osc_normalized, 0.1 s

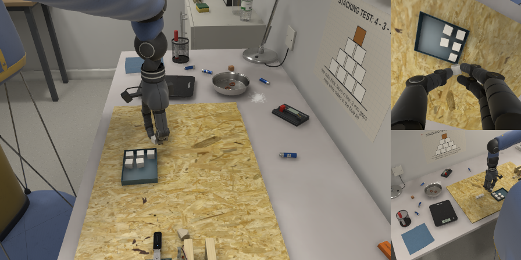R 638 22 80, -1 0 -100, -57 82 0, 11, tips 0 -18 176, 15 18 178, -15 14 177. Base. Camera 888 -632 613, -17 78 -60, 98 21 0

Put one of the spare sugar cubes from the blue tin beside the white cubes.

[-0.018, 0.108, 0.002, 0.002, 0.001, 0.191, 1.00, 0.000, 0.000, 0.000, 0.000, 0.000, 0.000, 0.000, 0.000, 0.000, 0.000, 0.000, 0.000]
